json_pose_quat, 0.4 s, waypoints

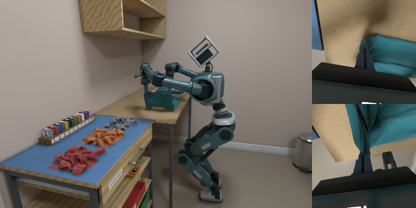R 319 68 960, -1 0 -100, -1 -100 0, 3. L 522 67 962, -1 -2 -100, 0 -100 2, 3. Base. Camera -28 1567 1303, 29 -92 -27, -96 -29 -2
{"right": {"position": [0.319, 0.068, 0.960], "rotation": [0.001, 1.000, -0.004, -0.004], "gripper": 0.003}, "left": {"position": [0.522, 0.067, 0.962], "rotation": [0.008, 1.000, -0.001, -0.003], "gripper": 0.003}, "base": [0.000, 0.000, 0.000]}

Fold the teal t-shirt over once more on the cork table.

{"right": {"position": [0.319, 0.067, 0.960], "rotation": [0.004, 1.000, -0.004, -0.003], "gripper": 0.002}, "left": {"rotation": [0.008, 1.000, -0.002, -0.002], "gripper": 0.002}, "base": [0.001, -0.052, 0.001]}
